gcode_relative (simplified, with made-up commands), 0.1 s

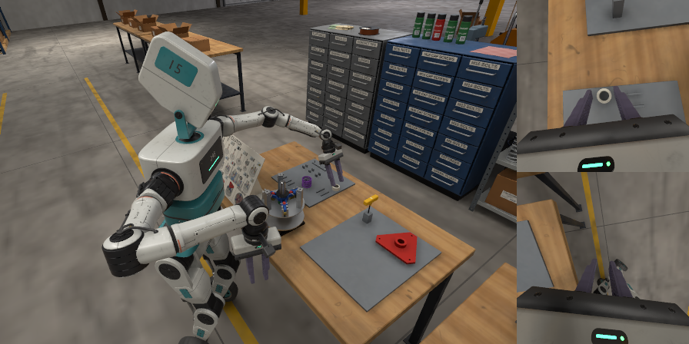R 399 -328 1028, 0 0 -100, -86 -50 0, 30. L 608 466 841, 33 -27 -91, -63 -77 0, 51. Base. Camera 579 -878 1789, -24 80 -56, 97 25 -5

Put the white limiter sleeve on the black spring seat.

T2 G91 G1 X0.0 Y0.0 Z-6.9
